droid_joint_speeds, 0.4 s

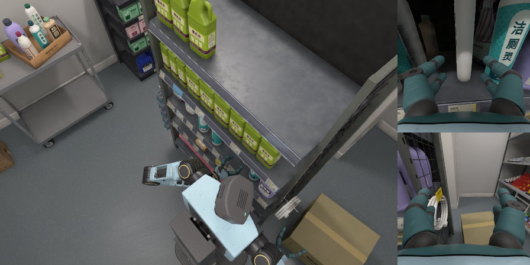R joints -47 67 -38 125 80 75 42, 290 -279 105, 100 1 0, 1 -100 0, 112, tips 19 -67 131, 19 67 130, -19 67 130, -19 -67 131. L joints -45 38 -22 121 68 41 39, 360 213 95, 100 -8 0, -8 -100 0, 67, tips 19 42 131, 19 -42 131, -19 -42 131, -19 42 131. Torso joints 733. Base. Camera -175 -181 1655, 28 39 -88, 77 -63 -3

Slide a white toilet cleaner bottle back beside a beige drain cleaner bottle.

[0.00, 0.00, 0.00, 0.00, 0.00, 0.00, 0.00, 0.00, 0.000, 0.000, 0.000, 0.000, 0.000, 0.000, 0.000, 0.000, 0.000, 0.000, 0.000, 0.000, 0.49, -0.29, 0.05, -0.20, 0.26, -0.42, -0.26, 0.40, 0.000, 0.000, 0.000, 0.000, 0.000, 0.000, 0.000, 0.000, 0.000, 0.000, 0.000, 0.000, 0.000, 0.000, 0.000, 0.000]
